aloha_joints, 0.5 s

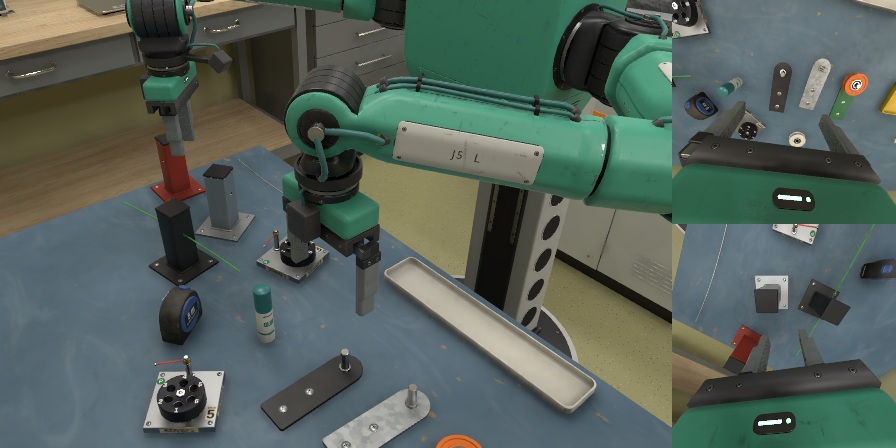R joints 99 42 -91 97 -82 93 -79, 607 -206 187, 0 1 -100, 72 70 1, 43. L joints 97 40 -88 90 96 -97 50, 639 224 195, 0 0 -100, 0 100 0, 110. Torso joints 578. Camera 963 635 648, -51 -63 -59, -77 63 -1
[1.702, 0.705, -1.537, 1.578, 1.669, -1.687, 0.880, 1.00, 1.735, 0.729, -1.594, 1.695, -1.432, 1.630, -1.371, 0.39, 0.578]

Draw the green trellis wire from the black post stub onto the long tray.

[1.702, 0.706, -1.537, 1.579, 1.669, -1.687, 0.881, 1.00, 1.698, 0.618, -1.616, 1.488, -1.473, 1.594, -1.097, 0.33, 0.578]
